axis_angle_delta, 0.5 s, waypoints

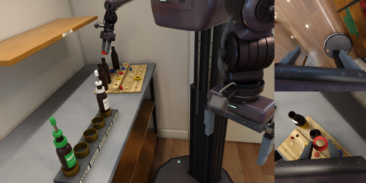R 78 -667 222, 40 1 -92, 4 -100 0, 40. L 335 366 296, 0 0 -100, 0 -100 0, 110. Base. Camera 678 529 637, -49 -72 -49, -79 61 -11

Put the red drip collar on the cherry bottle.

right position: 2.5 2.1 -0.2; rotation: 0.07 -0.69 0.72 12.2; gripper: 3.0
left position: 0.0 -0.1 0.0
base: 0.0 0.0 0.0
